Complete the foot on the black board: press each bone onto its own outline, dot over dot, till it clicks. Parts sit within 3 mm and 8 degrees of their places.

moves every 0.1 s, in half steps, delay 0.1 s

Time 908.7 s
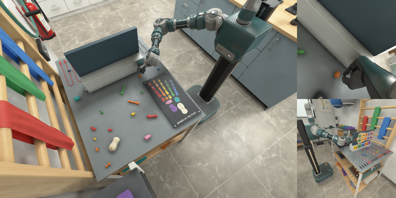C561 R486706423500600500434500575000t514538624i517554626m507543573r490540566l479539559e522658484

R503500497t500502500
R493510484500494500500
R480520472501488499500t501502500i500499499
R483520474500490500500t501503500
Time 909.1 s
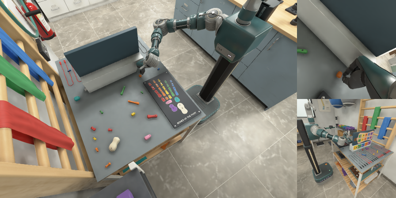C561 R484708420500600500432500573000t514539624i517553626m507543574r490540566l479539560e521658483

R496514490i500499499
R503512500t500502499i500495499r500500499
R503510503t501506498i501489497m500500497r500500497l500500498
R506510503t501502499i501494499l501500497
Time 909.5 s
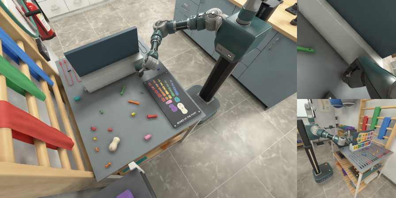C561 R483711418500600500429500571000t515540624i517551626m507543574r490540566l479539559e521660481

R507508504501500499500t501503499i501496499m500500497r500500497
R507508504t501505499i501499500m500500497r500501498l500501498
R508508506t501505499m500500499
R511508506t501506498
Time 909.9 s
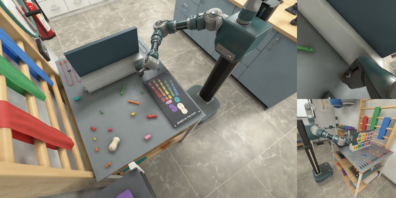C561 R483711419500600500429500571000t515538625i518549625m507543569r490540562l479540556e521660481

R510508507t500505498
R510508507
R510508507i500498499
R510510507m500501499r500500499
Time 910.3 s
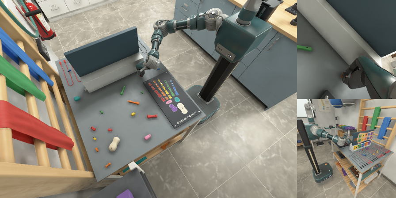C561 R484711420500600500429500571000t514538624i518549625m507543570r490541562l478540556e522660483

R510508507i500500499
R511508506
R511508506t501505498
R510508507i500502500
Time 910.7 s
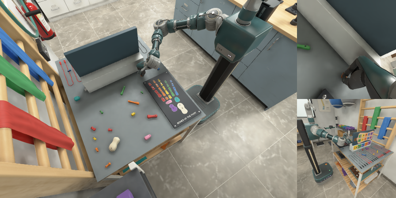C561 R485711421500600500429500571000t514537624i518547624m507544569r490541561l478540556e522660484

R510506507
R508494506
R510482507
R515472516l501500499
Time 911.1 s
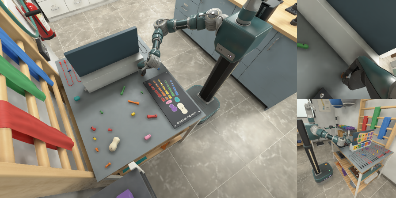C561 R487710422501600500429500571000t514537624i518548625m507544569r490541561l478540556e522660485

R524472524r500501499e501474530
R520482520m500500499
hold
Ri500502500
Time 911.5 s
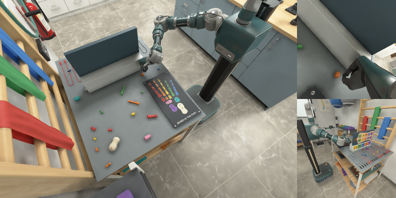C561 R490706426500600500429500571000t514537624i518548625m507544568r490541560l479540555e523656489

Ri500502500
R503496500i500502500
R501472499500498500500t500504499e494476503
R496442496500494497500i500502500e489450503
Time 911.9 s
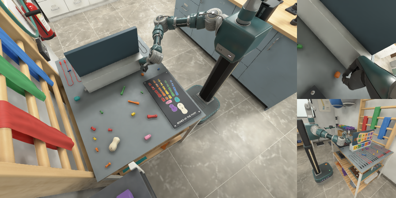C561 R490706426501600500429500571000t514537624i518548625m507544568r490541560l479540555e523656489

R490414493500490497500i500502500e486428500
R489396491501488496500i500502500e487416501
R487380490500486494500i500502500e490404499
R485370490501484493500i500502500
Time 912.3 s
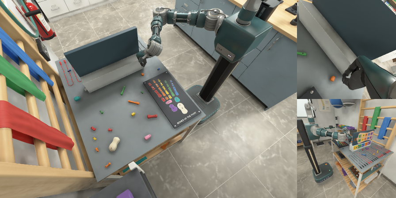C561 R487686425503600501424502565000t514537624i518548625m507544568r490541560l479540555e520642489

R483366489501480493500i500502500e503396494
R486366486501476493500i500502500e510380493
R486362483500472494500i500502500e518384493
R486364480500468494500i500502500e524398490
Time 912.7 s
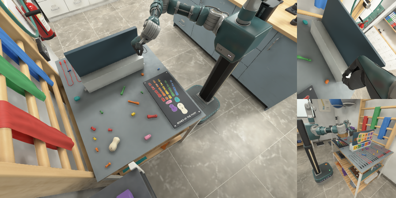C561 R484658422509600503415506552000t514537624i518548625m507544568r490541560l479540555e520619488

R485364479501462496500i500502500e523418486
R486368474503454494500i500502500e516440479
R490384467503444494500i500502500e511456477
R496406462500436494500i500502500
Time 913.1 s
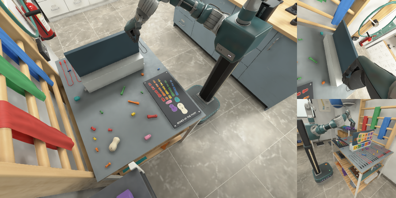C561 R480629417512599508403510524000t514537624i518548625m507544568r490541560l479540555e525601485

R509440449496436493500i500502500
R522474439490444493500i500502500
R526512452486488494500i500502500
R523542478484538496500i500502500
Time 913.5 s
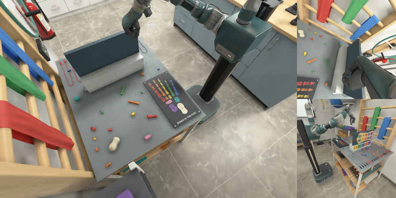C561 R482619406514599509403516483000t514537624i519548625m507544568r490541560l479540555e525597480

R516552502487566499500i500502500e496510504
R508550514492572500500i500502500
R504550518496572501500i500502500
R503558520499570501500i500502500e496506493
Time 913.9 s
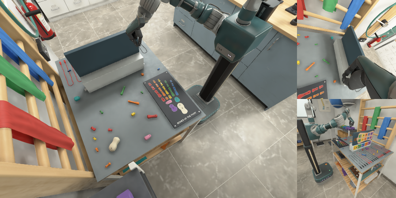C561 R484630406515599493405517527000t514537624i519548625m507544568r490541560l479540555e524599480

R503570523501570504500i500502500e504490493
R504582527503570503500i500502500e503490492
R508598528504570504500i500502500e492512486
R511614528507568504500i500502500e482534482
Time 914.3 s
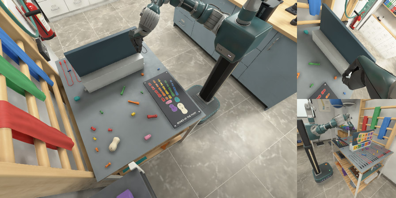C561 R484647411508599488431514571000t514537624i519548625m507544568r490541560l479540555e524599479

R513626524508560503500i500502500e479546479
R515630521510554501500i500502500e479550476
R517630520508546500500i500502500e479554473
R518628518508540500500i500502500e480558474
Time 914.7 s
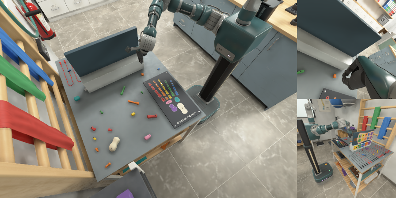C561 R486674417501600493468507594000t514538624i519548625m507544568r490541560l479540555e520607474

R518618516508532500500i500502500e483556472
R517606514508526500500i500502500e487550473
R514586511506520500500i500502500
R511564506504512499500i500502500
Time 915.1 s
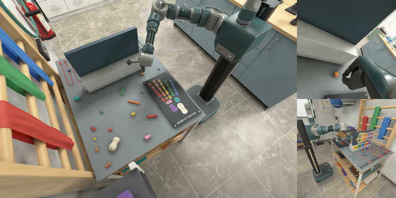C561 R489699421500600499490501599000t514538624i519548625m507544568r490541560l479540555e517619468

R508534503503506500500i500502500
Rt500503498i500502500
Ri500502500
R501498499i500502500
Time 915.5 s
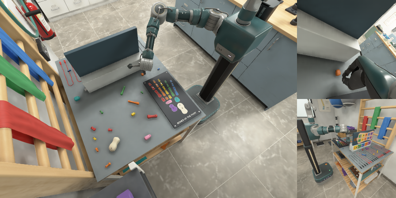C561 R491706422500600501494499600000t514537623i519548625m507544568r490541560l479540555e516624466

R500500500i500502500
R484512504500504500500
R469522508499510499500i500502500
R475522505
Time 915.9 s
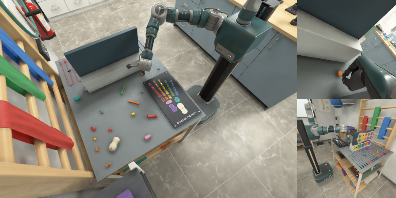C561 R487709422501600500498500600000t514537623i519548625m507544568r490541560l479540555e516626465

R492516500i500502500
R503510497i500502500
R506508500i500502500
R506508503
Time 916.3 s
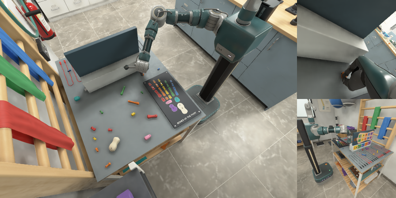C561 R485711422501600500498500600000t514537623i519548625m507544568r490541560l479540555e515627464

R507508504i500503500
R508506506
R510506507
R510506507
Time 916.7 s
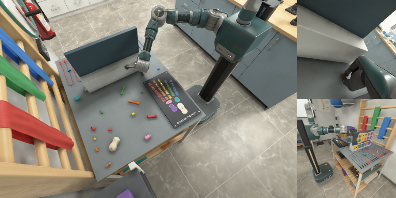C561 R486711424500600500498500600000t514536623i519547624m507544568r490541560l479540555e515627465

R511504506i500504500
R513504507i500505501
R511504509i500505501
R511504509i500505501
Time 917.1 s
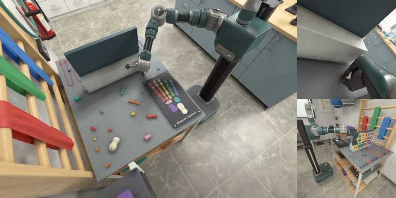C561 R487711425500600500498500600000t514536623i519547624m507544568r490541560l479540555e515627467

R513506507t501506499i500502500
R511506506t501509498i500497498
R510506507t502510498i500497498m500500499r500500499l500501499
R508506509m500500498r500501498
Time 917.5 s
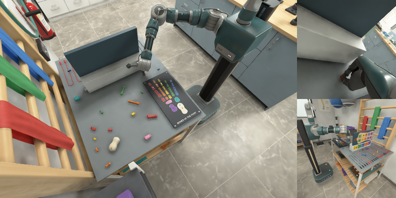C561 R489711426500600500498500600000t513536623i519546624m507544568r490541560l479540555e516627468

R510504507t503510498
R510492507i500497499l500500499e501488504
R511480506t503511498e501484504
R520472503i499497499
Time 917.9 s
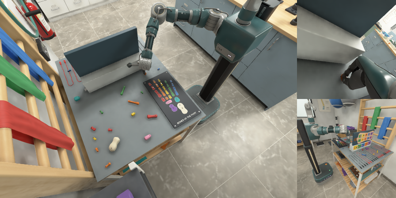C561 R490710427501600500498500600000t513539624i519547625m507544566r490542559l478541553e516625470

R531472500m500500499r500500499l500500499
R524480499t502507499i499497499m499500500r499500500l501500500
Rt503508498i501495498m500500501r500499501l500500501
Rt503507498i501496498m500500502
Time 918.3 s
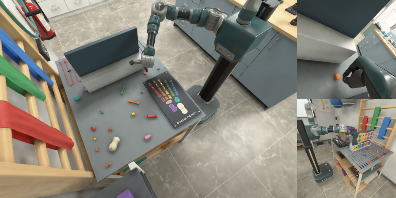C561 R494706427501600500498500600000t513540624i517550625m506544566r490542558l479541553e516623472

Rt503509497i501492497
R503500497t502504499i500496499m500500499
R496508490501486501500m500500499
R486516483500472503500i501496499m500500501
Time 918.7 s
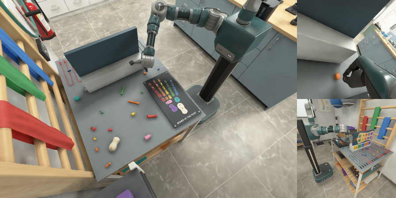C561 R494706427501600500497500600000t513541624i517551626m506544567r490541559l478541554e516623472

R489518486500476503500r500500501l501499501
R497514494
R503510500
R503508500t502504499
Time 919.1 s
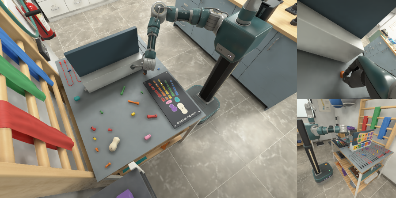C561 R492710425500600500484500599000t513540624i517551625m506544568r490541560l479540555e516624469

R504506501t502503498i500497499
R506504503
R508504506m500500501
R507504507i501499499
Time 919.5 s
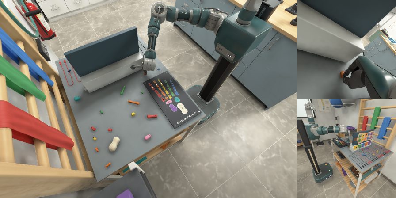C561 R492711425499600500484500599000t512539624i517549625m506544568r490541560l479540555e516625470

R507504507
R507504507
R508502506t502505499
R508502506i500502500m500500499
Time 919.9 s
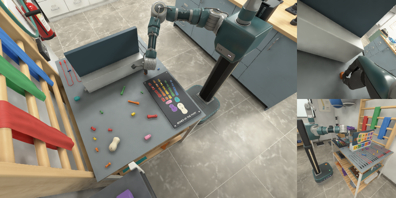C561 R493711427499600500484500599000t513538624i518547624m506544569r490541560l479540555e516625471

R507502507
R507502507t502504498i500503500
R507502507m500500501r500500501
R507502507l500500501
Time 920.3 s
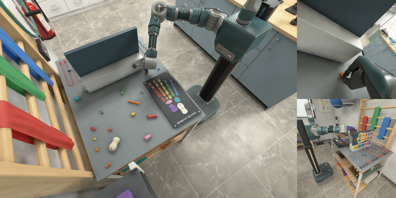C561 R494711428499600500484500599000t513538624i519547624m506544568r490541560l479540555e516625472

R507490504
R508478503
R518472504i500502500m500500499r500500499l500500499
R530474504i500502500e504484513
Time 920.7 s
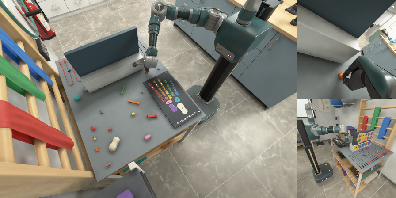C561 R495708429499600500484500599000t513538623i519548625m506544569r490541561l479540556e516624474

R525484503
hold
hold
hold
